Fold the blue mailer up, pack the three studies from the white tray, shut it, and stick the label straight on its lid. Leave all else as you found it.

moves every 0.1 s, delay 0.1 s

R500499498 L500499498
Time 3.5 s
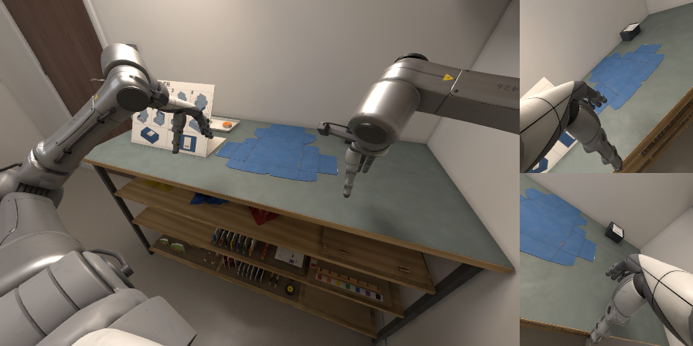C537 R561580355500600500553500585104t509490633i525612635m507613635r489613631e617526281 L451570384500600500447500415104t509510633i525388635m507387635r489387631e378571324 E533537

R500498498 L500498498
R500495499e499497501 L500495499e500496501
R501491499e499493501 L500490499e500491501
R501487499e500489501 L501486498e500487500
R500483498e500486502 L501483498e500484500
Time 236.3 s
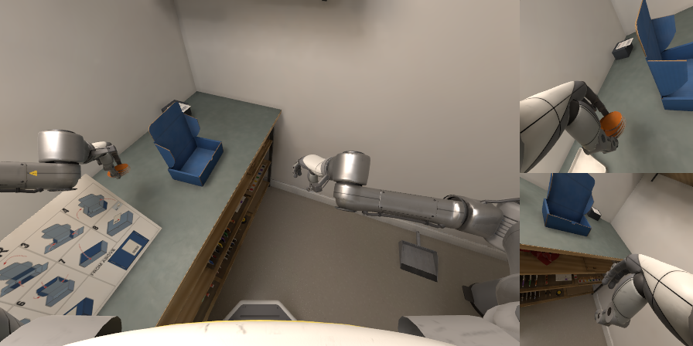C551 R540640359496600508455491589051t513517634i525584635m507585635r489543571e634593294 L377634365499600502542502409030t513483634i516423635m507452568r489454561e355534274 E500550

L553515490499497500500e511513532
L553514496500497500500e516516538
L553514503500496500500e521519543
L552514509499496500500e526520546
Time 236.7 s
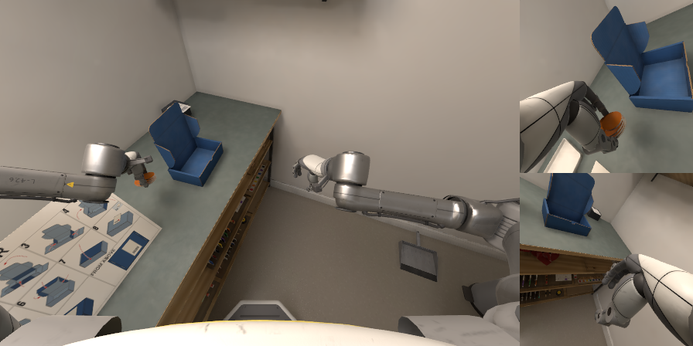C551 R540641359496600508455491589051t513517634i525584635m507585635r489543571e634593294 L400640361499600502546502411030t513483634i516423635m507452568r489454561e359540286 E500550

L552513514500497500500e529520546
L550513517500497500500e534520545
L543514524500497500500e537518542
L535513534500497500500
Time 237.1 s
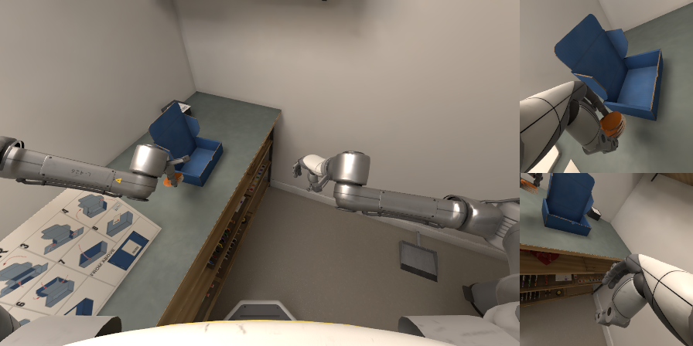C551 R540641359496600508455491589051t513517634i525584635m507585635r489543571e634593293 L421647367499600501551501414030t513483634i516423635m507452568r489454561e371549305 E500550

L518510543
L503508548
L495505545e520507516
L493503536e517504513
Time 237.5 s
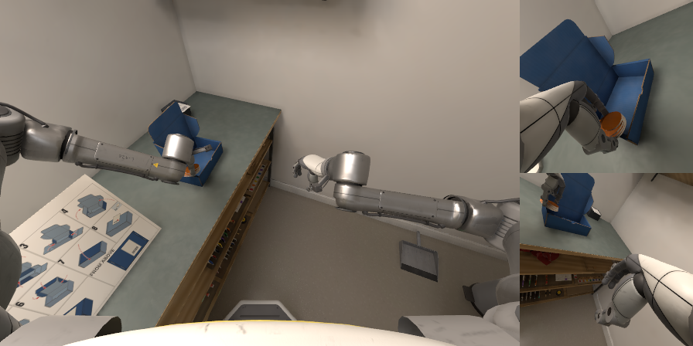C551 R540640359496600508455491589051t513517634i525584635m507585635r489543571e634593293 L430652385499600500553500415030t513483634i516423635m507452568r489454561e383554317 E500550

L495500521
L497499506
hold
hold
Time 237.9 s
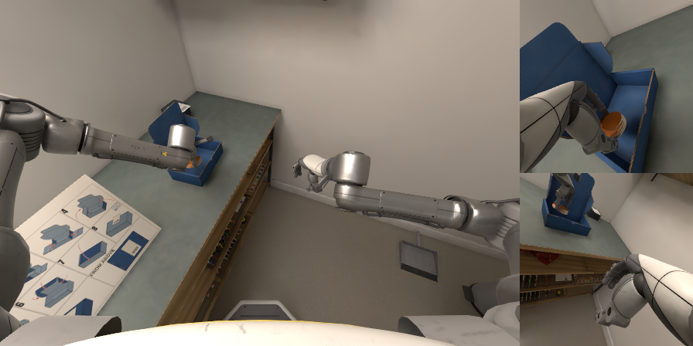C551 R540640359496600508455490589051t513517634i525584635m507585635r489543571e634593293 L429653395499600500553501415030t513483634i516423635m507452568r489454561e387555320 E500550

L499499499
hold
L499499499
L499500499
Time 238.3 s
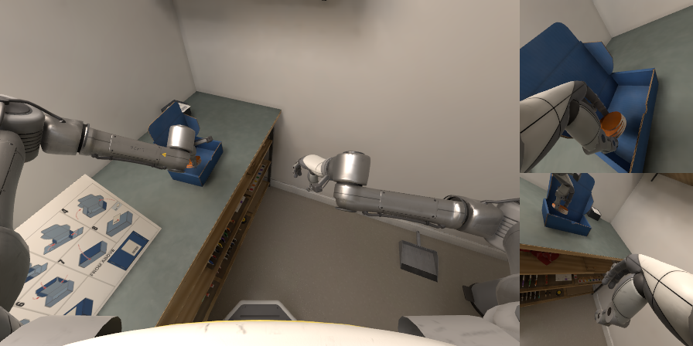C551 R540640359496600508455491589051t513517634i525584635m507585635r489543571e634593293 L428653395499600501553501415030t513483634i516423635m507452568r489454561e387555320 E500550

hold
L499499499
hold
hold
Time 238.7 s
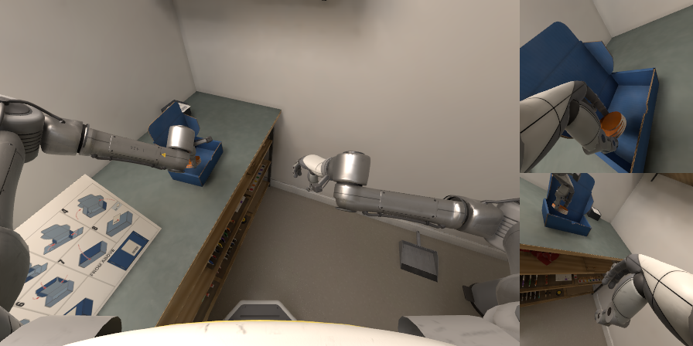C551 R540640359496600508455490589051t513517634i525584635m507585635r489543571e634593293 L428653396499600501553501415030t513483634i516423635m507452568r489454561e387555320 E500550

L501511498
L501524498
L501531498500499500500
L500531499e511523504
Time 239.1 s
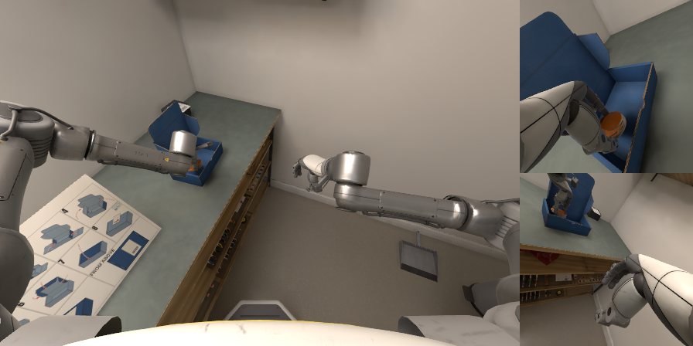C551 R540640359496600508455490589051t513517634i525584635m507585635r489543571e634593293 L428660395499600501553501415030t513483634i516423635m507452568r489454561e388559321 E500550

L500529499e510520503
L500524499e509519502
L500516499e506515501
L500509499e505509501
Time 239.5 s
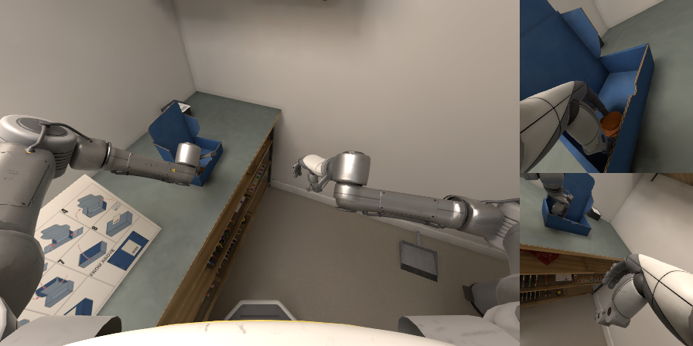C551 R540640359496600508455490589051t513517634i525584635m507585635r489543571e634593293 L428672395499600500554501416030t513483634i516423635m507452568r489454561e391568321 E500550

L500504498
hold
hold
hold
Lt501493499i501507499
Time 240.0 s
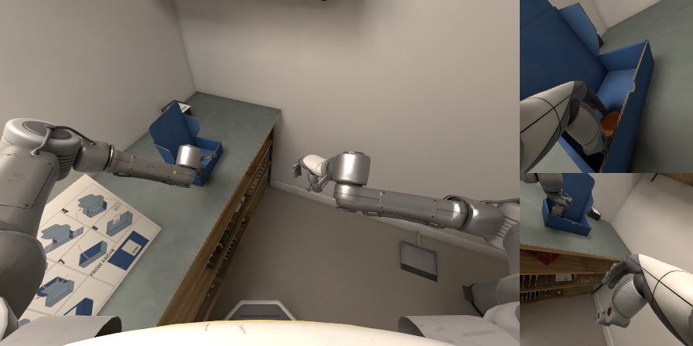C551 R540640359495600508455490589051t513517634i525584635m507585635r489543571e634593293 L428674396499600501554501416030t513483634i516423635m507452568r489454561e392570322 E500550

Lt500498500i500502500
Lt500501500i500499500
hold
Lt500501500i500499500
Lt500501500i500499500
Lt499504500i500496500
Lt499506500i500492500m500501504r500501503
Li500490500m500501506r500502506
Li500491500m500500508r500503507
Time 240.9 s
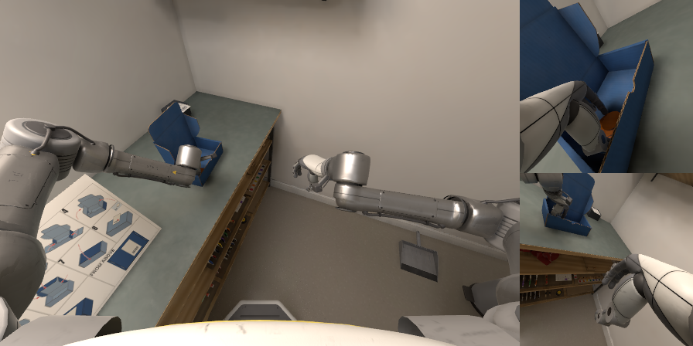C551 R540640359495600508455490589051t513517634i525584635m507585635r489543571e634593293 L428674396499600501554501416035t513486634i516417635m507453570r489454562e392570322 E500550

Lt499505500i500494500m500500507r500502507
Li500498500m500500506
L500498498t500499500i500501500m500500504r500500503
L500484498t501491500i501509500m500500501r500499501
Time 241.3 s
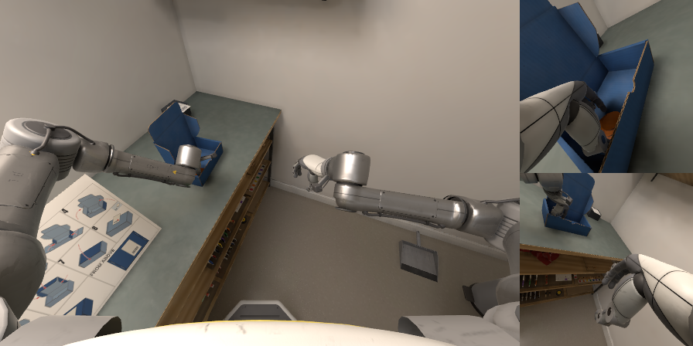C551 R540640359495600508455490589051t513517634i525584635m507585635r489543571e634593293 L428674395500600501554501416041t512488634i516410635m507453579r489457570e392570322 E500550

L500467499t502479498i502519498m500500497r500499498
L500455496t502470495i503528495r500500497e491469499
L501453490t499506500i499495500m500500502r500500501e489467497
L504463473m500500502e486473493
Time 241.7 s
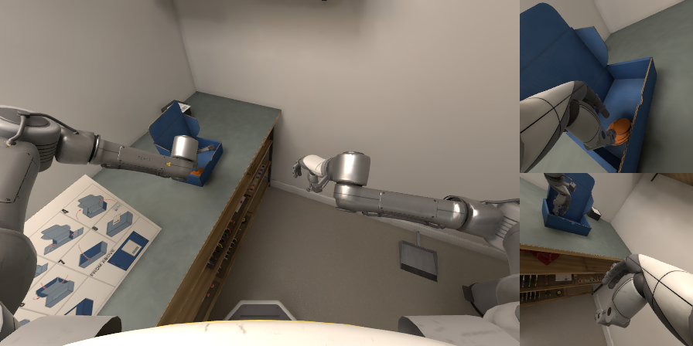C551 R540641359496600508455491589051t513517634i525584635m507585635r489543571e634593293 L428660394499600501554502416007t516465631i518433632m507453577r489456568e388562320 E500550

L505477456m500500502r500500503e483483488
L500482449m500500501e478487483
L491484449499501500500e476486480
L474483461499502500500
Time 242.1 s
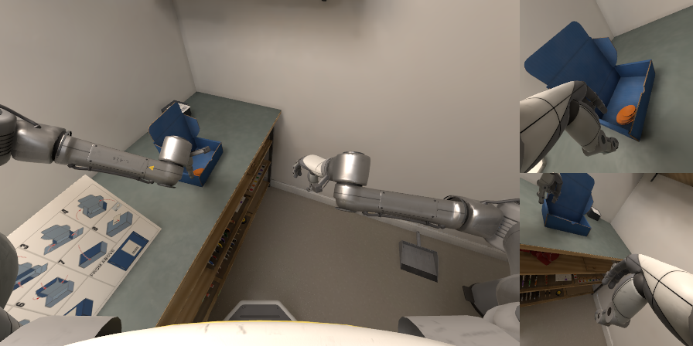C551 R540640359495600508455491589051t513517634i525584635m507585635r489543571e634592293 L429649377499600502554502416036t513485634i516414635m507453580r489456571e380552315 E500550

L459477477499502500500
L450479485499502500500
L448477489499502500500e472477459
L448478490499502500500e476477459
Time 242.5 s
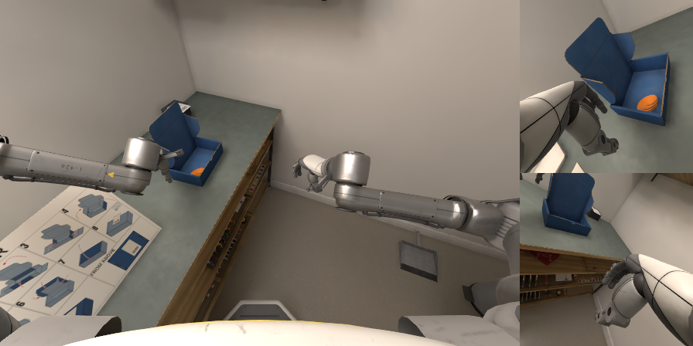C551 R540640359495600508455491589051t513517634i525584635m507585635r489543571e634593293 L412640367499600502551502414036t513486634i516414635m507453580r489456571e367545300 E500550

L449478491500503500500e479478459
L447482492500506500500e482482459
L445488495500508500500e486487463
L444495499500512500500
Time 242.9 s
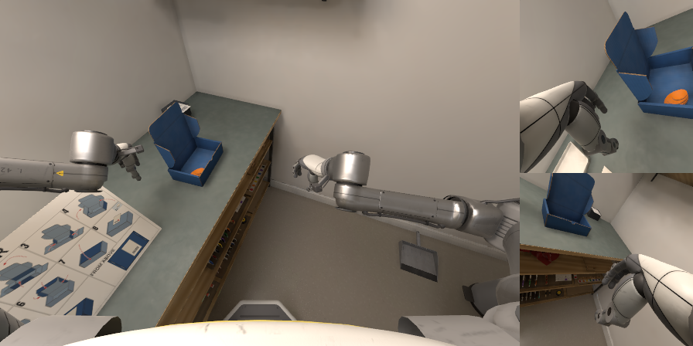C551 R540641359496600508455491589051t513517634i525584635m507585635r489543571e634593294 L389633364499600501545501411036t513486634i516414635m507453580r489456571e357535281 E500550

L444501502500515500500
L444507504500517500500
L445509505501519500500
L446511506501520500500
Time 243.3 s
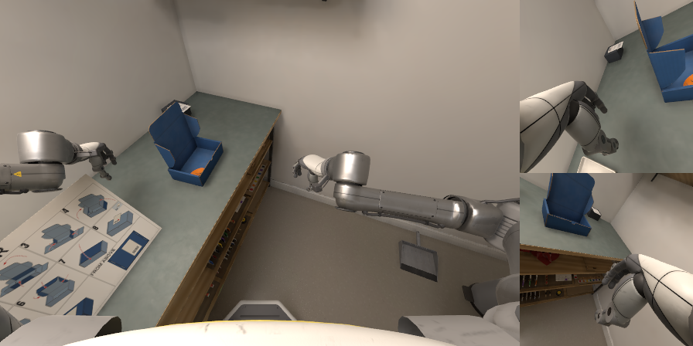C551 R540640359496600508455490589051t513517634i525584635m507585635r489543571e634593294 L365634365500600500523501403036t513486634i516414635m507453580r489456571e354533269 E500550

L446511505500519500500
L446510500501519500500e508500524
L449509492502518500500e505508518
L458512474500515500500e497516498
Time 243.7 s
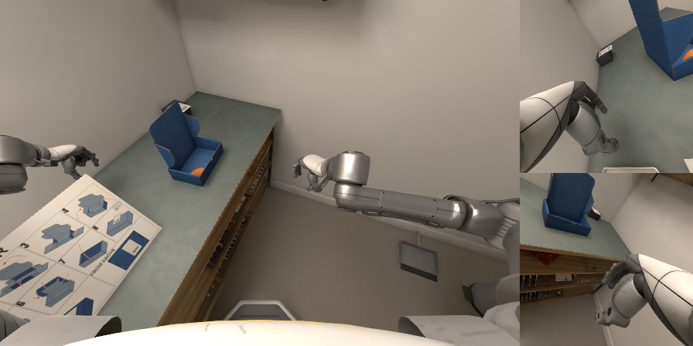C551 R540640359496600508455491589051t513517634i525584635m507585635r489543571e634593293 L341639366500600501493501400036t513486634i516414635m507453580r489456572e355533274 E500550

L468513460500511500500e490520481
L477512449500508500500e488515467
L484511445500506500500
L487511445500505500500
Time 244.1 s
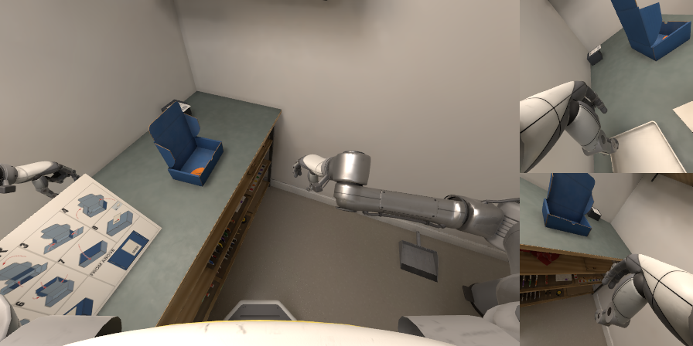C551 R540640359496600508455490589051t513517634i525584635m507585635r489543571e635593294 L329645348500600501477501403036t513486634i516414635m507453580r489456572e353539267 E500550

L488512447500504500500
L488512447500504500500
L488513447500505500500
L488517451500504500500
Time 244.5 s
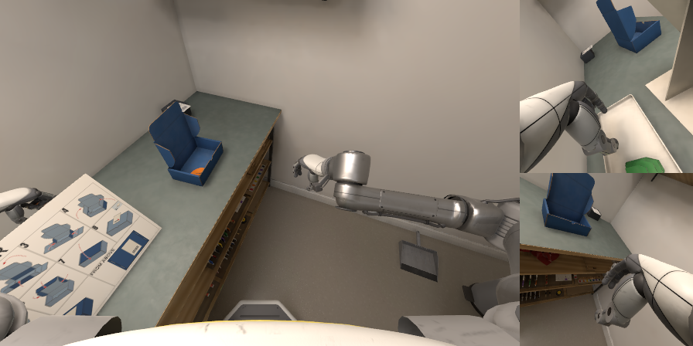C551 R540640359496600508455491589051t513517634i525584635m507585635r489543571e635592294 L323650325500600501471501404036t513486634i516414635m507453580r489456572e350538254 E500550

L490523457500504499500
L495530474
L499533491
L501522499499500501500
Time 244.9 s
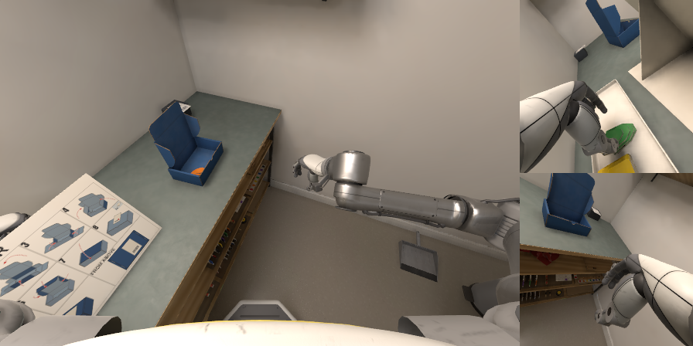C551 R540640360496600508455490589051t513517634i525584635m507585635r489543571e635593294 L320661311501600502466502406036t513486634i516414635m507453580r489456572e349542252 E500550

hold
hold
L502497498
L502499498500499500500t500498500i500502500
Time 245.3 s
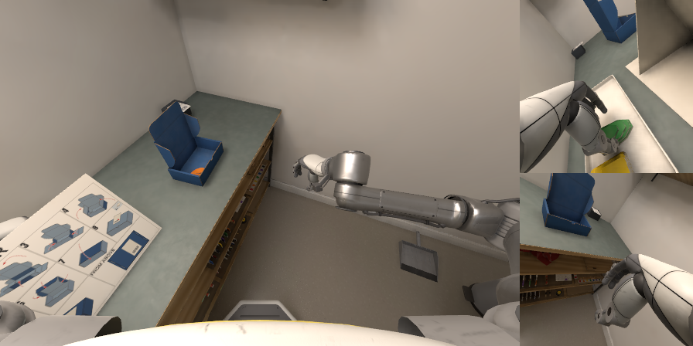C551 R540640359496600508455491589051t513517634i525584635m507585635r489543571e635593294 L320665311501600501466501406036t513486634i516414635m507453580r489456572e349547254 E500550

L502504497500496500500t500497500
L503509495500494500500t500490499i501510499m500500498r500500498e500503503
L503511494500495500500t500499500i500501500m499500500r500501500
L502512496t500496500i501505500m500500499r500500499
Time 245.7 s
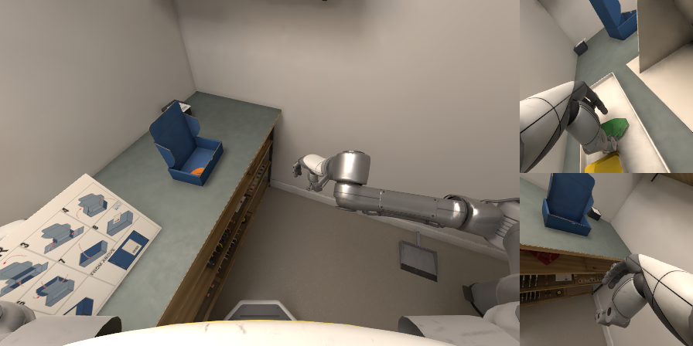C551 R540640359496600508455491589051t513517634i525584635m507585635r489543571e635593294 L320668310501600501472501404028t514480633i516420635m507453579r489456571e349547254 E500550

L502513498t500503501i500496501m500500501r500500501
L501511499
L501506499
hold
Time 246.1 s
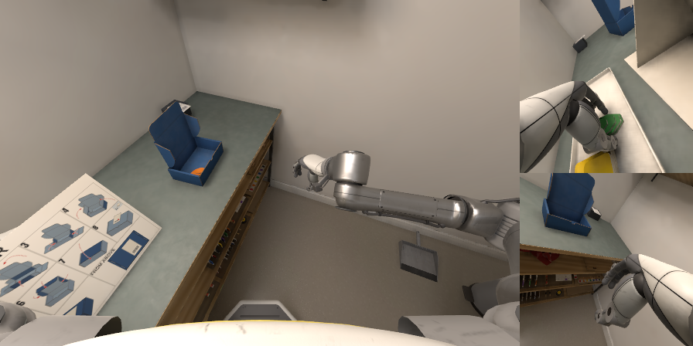C551 R540640359496600508455491589051t513517634i525584635m507585635r489543571e635593294 L320673309501600501473501404031t513482634i516417636m507453580r489457571e349551256 E500550

Lt500501500
hold
Lt500498500i500502500
L500501500t501496500i500505500
L498501501
Lt501496500i500505500
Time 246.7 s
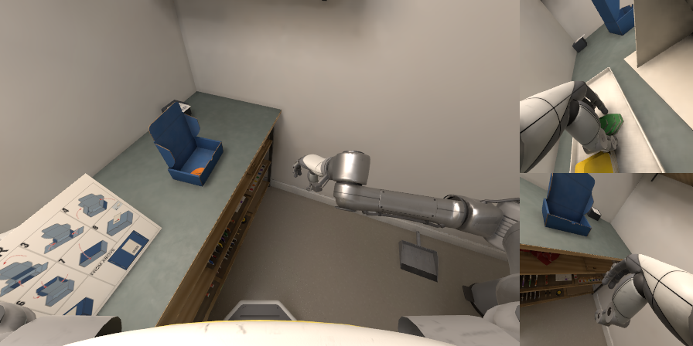C551 R540640360496600508455491589051t513517634i525584635m507585635r489543571e634593294 L320673309500600501473501404030t513481634i516418636m507453580r489457571e349551256 E500550

Lt501496500i500505500
Li500505500
Lt501496500i500506500
Lt500499500i500502500
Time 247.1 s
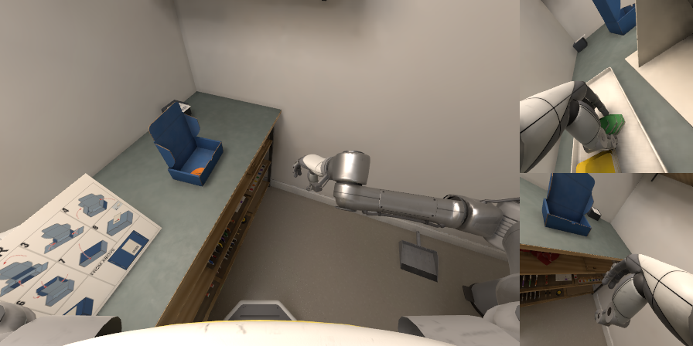C551 R540640360496600508455490589051t513517634i525584635m507585635r489543571e634593294 L319673310501600501473501404025t514479634i516423636m507453580r489457571e349552257 E500550

Lt500495500i500505499m500500499r500500499
L500500499t501491499i501509498m500500497r500500497
L500492499t501491499m500500496
L501482500t501490498i501510498r500500497
L502467502500499500500t500491498i500508498m500500497r500500497
L504458506t500494499i500506499m500500497r500500497
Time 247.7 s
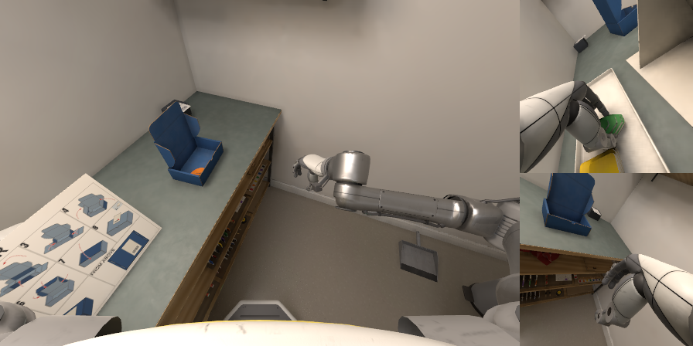C551 R540640359496600508455491589051t513517634i525584635m507585635r489543571e635593294 L320670310501600501473501404023t514478634i517425636m507453576r489457568e349549255 E500550

L508462522500497500500t500495499i500505499m500500497r500499497
L513472539501495500500t500494499i501506499m500499497
L515478549500495500500t500495499i501505499m500499499r500499499
L515480552500495500500t500495499
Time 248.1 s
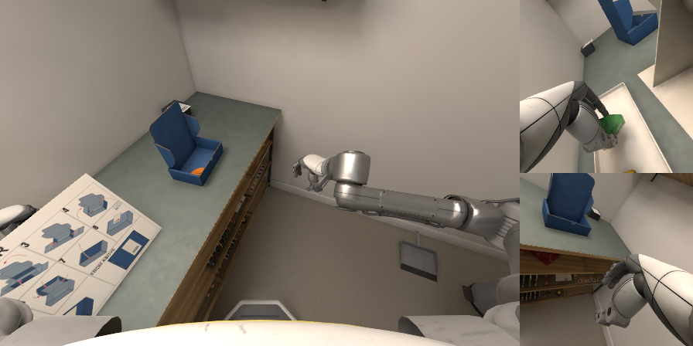C551 R540640360496600508455490589051t513517634i525584635m507585635r489543571e634593295 L322655320500600501478501403024t514478634i516424636m507453573r489456565e349539252 E500550

L516480551501494500500t500495499m500500501e503498521
L516479549501494500500t500495499r500500501
L517479550501494500500
L516480550500494500500
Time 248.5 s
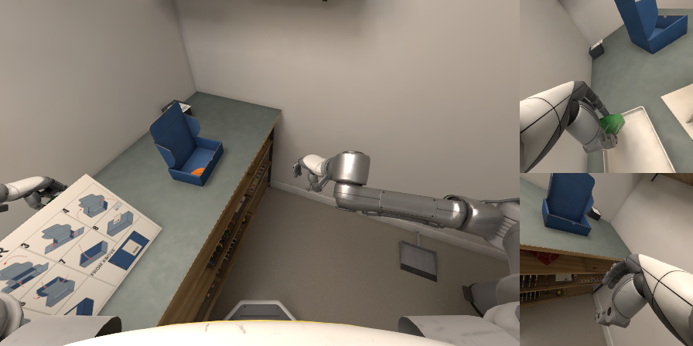C551 R540641359496600508455491589051t513517634i525584635m507585635r489543571e635593294 L328648342500600501486501401024t514478634i517424635m507452573r489455565e351538259 E500550

L517480550500494500500
L521480547501493500500
L532481537501489500500
L544483524500485500500
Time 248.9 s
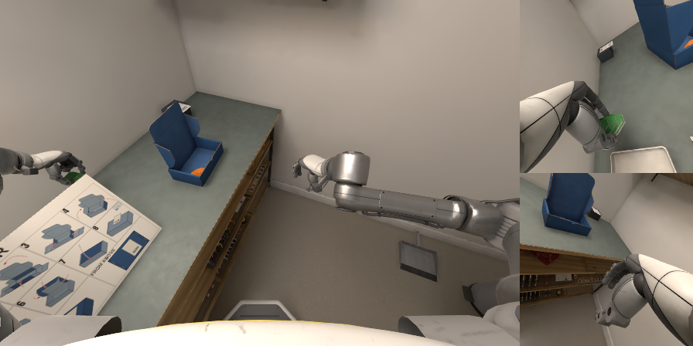C551 R540641359496600508455491589051t513517634i525584635m507585635r489543571e635593293 L335640364501600501496501400024t514478634i517424635m507452573r489455565e354536273 E500550

L552487506500483501500t500494500i500506499
L555492492500482501500t500493500i500507499r500500499e497498490
L555495484500482500500t500492499m500500499e495507489
L554496482500483500500t500491499i501508499m500500498r500499498
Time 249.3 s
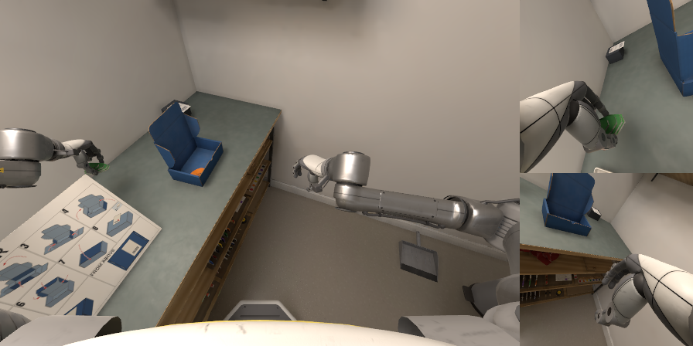C551 R540641359496600508455491589051t513517634i525584635m507585635r489543571e634593293 L356635369500600502520501402024t514478634i516424635m507452573r489455565e355531273 E500550

L555496485500483500500t500491498i501510498m500500497r500499498
L556499488499484500500t500491499r500499497
L557504492499487500500t500491499m500499497e511506532
L557508496499490500500t500491498i502510498r500499498e516509541
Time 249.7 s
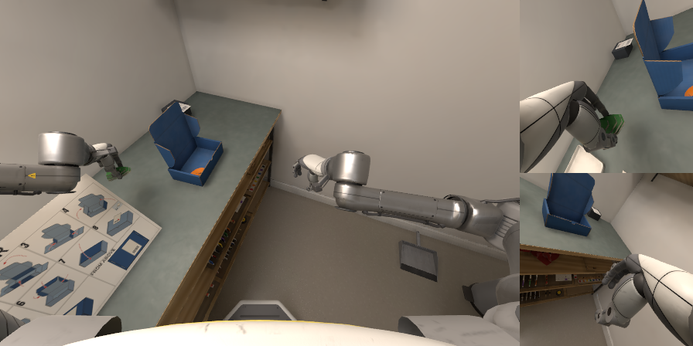C551 R540640359496600508455491589051t513517634i525584635m507585635r489543571e635593294 L379633363500600502545502411023t514478634i516425636m507452570r489454563e355533274 E500550

L556513502499493500500t500490498e520514546
L554517506499496500500t500490498e525518549
L553518509500498501500t500491499e528519549
L553518510500498500500t500491499e531522547
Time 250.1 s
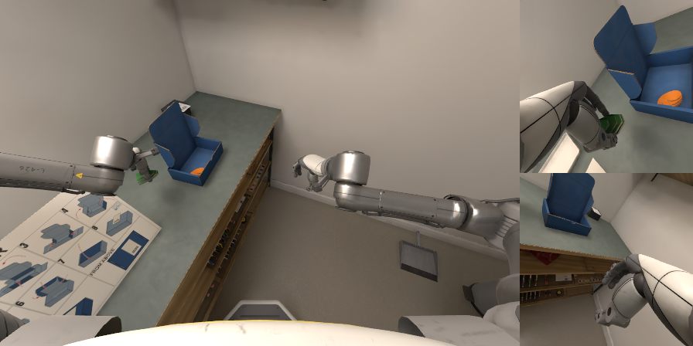C551 R540640359496600508455491589051t513517634i525584635m507585635r489543571e634593294 L403638364500600501555501416024t514478634i517425636m507451568r489453561e362537292 E500550

L552519511t500491499e533521544
L550519514500499500500t500490498i501509498
L542515525t500490498
L531512538500499500500t500490498
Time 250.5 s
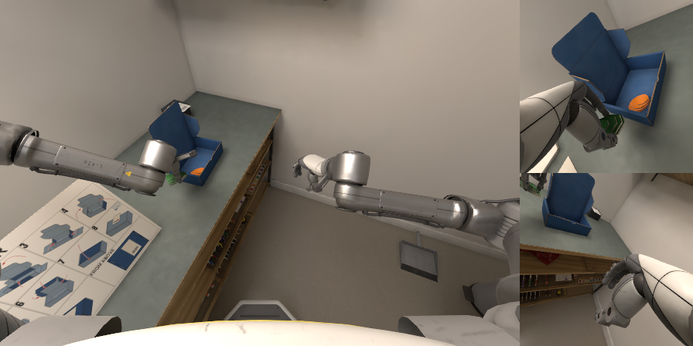C551 R540640359496600508455491589051t513517634i525584635m507585635r489543571e634593294 L425647370500600501557501418024t514478634i517425636m507451568r489453561e376546310 E500550

L519508548t500491498e534511528
L509504553t500491498e532506524
L504501555t500491498e529507519
L503501555t500490499e530512518
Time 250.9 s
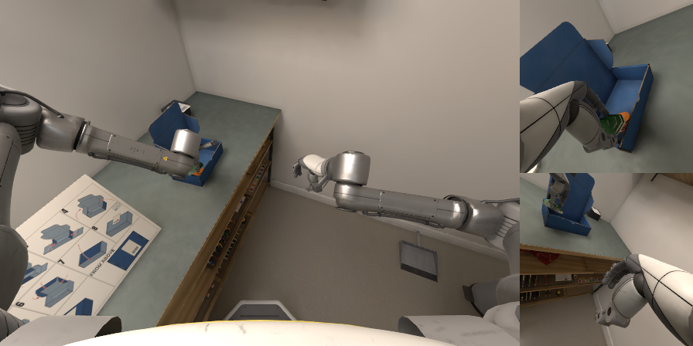C551 R540640359496600508455490589051t513517634i525584635m507585635r489543571e634593293 L434652389500600500558500418024t514478634i517425636m507451568r489453561e390551322 E500550

L503501556t500490499e534513518
L503501555t500490499e537517518
L503500548t500490498e536516515
L502500539t500491498
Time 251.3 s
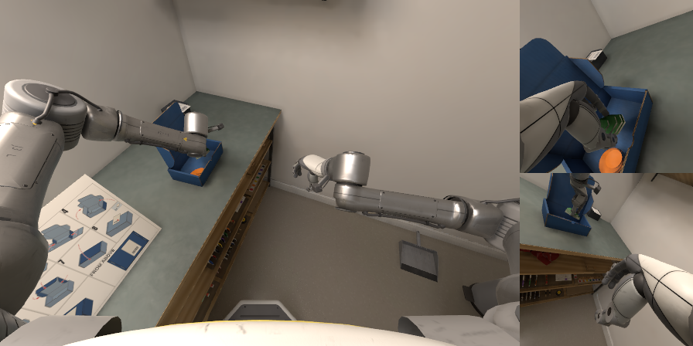C551 R540640359496600508455490589051t513517634i525584635m507585635r489543571e634593293 L436653414500600499558500418024t514478634i517425636m507451568r489453561e404556330 E500550

L500498523t500491498
Lt500491498
Lt499492499i500508499
Lt499494499i500505499m500500501r500501501
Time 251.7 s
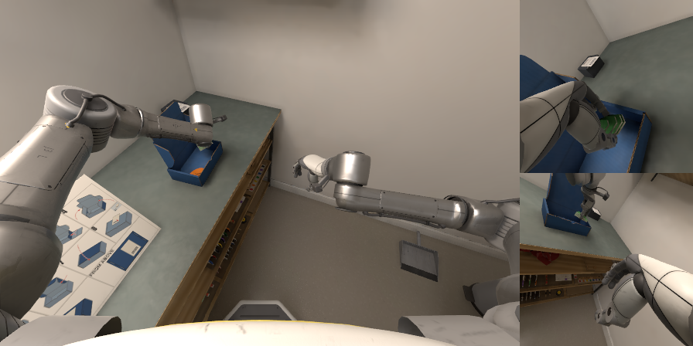C551 R540640359495600508455490589051t513517634i525584635m507585635r489543571e634593293 L436653424500600500557500418024t514478634i517425636m507451568r489453561e412560333 E500550

Lt499495499m500501503r500501502
Lt499495500m500501504r500501503
L499508499t499494499r500501503
L499524499t499494499i501505499m500500502
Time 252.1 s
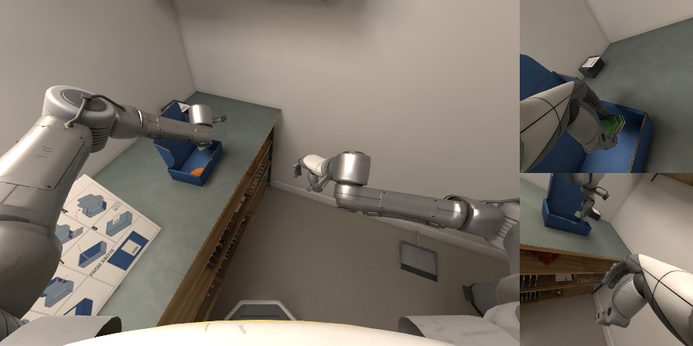C551 R540640359495600508455490589051t513517634i525584635m507585635r489543571e634593293 L436653425500600501557501418024t514479634i516425636m507452571r489454563e412560333 E500550

L499536498501501500500t499494499
L499539499t499494499m500500501r500500501e518534500
L499533499t499494499i500506499
L500522498t499493499i500507499r500500499
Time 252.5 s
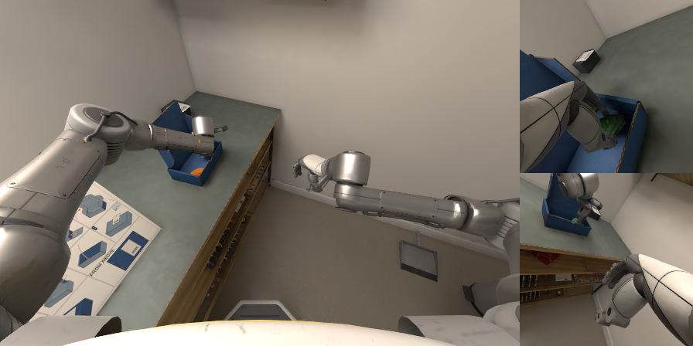C551 R540640359496600508455490589051t513517634i525584635m507585635r489543571e634593293 L436667425500600501557501418024t514478634i517424636m507452573r489455565e416571333 E500550

L499512498t500492499i501508499m500500499
Lt499493499i501507499m500500498
L499500498t499495499i501504499m500500499
Lt499494499m500500501r500500501
